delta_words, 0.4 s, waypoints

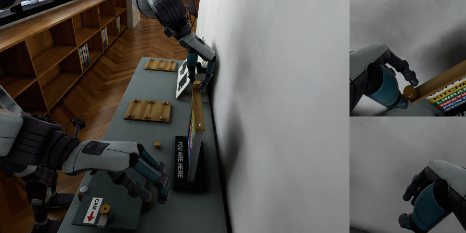R -20 389 273, 63 76 -17, 73 -65 -20, 29, tips 21 33 153, 30 83 154, 6 83 155. L 108 355 717, 0 100 0, -100 0 3, 2, tips 3 -41 154, 41 -72 156, 9 -55 88. Base. Camera 663, 4 58 81, 100 -7 0

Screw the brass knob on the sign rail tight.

R right 0 close 1t500500500i500500500 L up 1 open 12t518507499i483494499m500500499 B500500500
